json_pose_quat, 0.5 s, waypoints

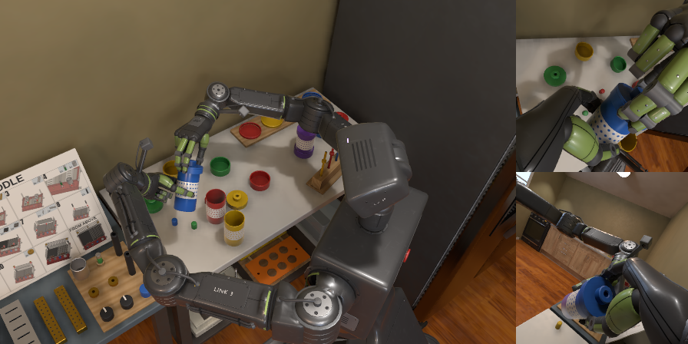R 530 -60 1102, -17 61 -77, 6 79 61, 62, tips 15 12 124, 24 90 127, 6 88 125, -10 42 56, -22 42 51. L 518 -14 1047, -77 -41 -50, -64 50 58, 51, tips 18 -11 125, 24 -77 125, 6 -78 125, -10 -43 56, -22 -42 51. Base. Camera -28 694 2148, 28 -60 -75, -88 -48 5
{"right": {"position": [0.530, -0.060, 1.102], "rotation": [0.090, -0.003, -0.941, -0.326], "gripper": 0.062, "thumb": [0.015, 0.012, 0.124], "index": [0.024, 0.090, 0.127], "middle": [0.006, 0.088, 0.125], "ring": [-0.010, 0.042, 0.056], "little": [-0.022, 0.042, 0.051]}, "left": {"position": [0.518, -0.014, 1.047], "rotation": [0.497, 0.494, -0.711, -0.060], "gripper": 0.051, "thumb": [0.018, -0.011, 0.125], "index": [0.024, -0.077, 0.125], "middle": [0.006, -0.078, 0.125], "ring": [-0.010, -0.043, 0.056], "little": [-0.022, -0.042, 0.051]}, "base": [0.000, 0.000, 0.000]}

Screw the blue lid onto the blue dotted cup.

{"right": {"position": [0.528, -0.052, 1.091], "rotation": [0.122, -0.103, -0.937, -0.311], "gripper": 0.047, "thumb": [0.016, 0.039, 0.119], "index": [0.023, 0.085, 0.128], "middle": [0.006, 0.066, 0.121], "little": [-0.021, 0.041, 0.051]}, "left": {"rotation": [0.471, 0.528, -0.706, -0.035], "gripper": 0.037, "thumb": [0.024, -0.072, 0.097], "index": [0.021, -0.044, 0.114], "middle": [0.006, -0.048, 0.114], "ring": [-0.010, -0.044, 0.055]}}
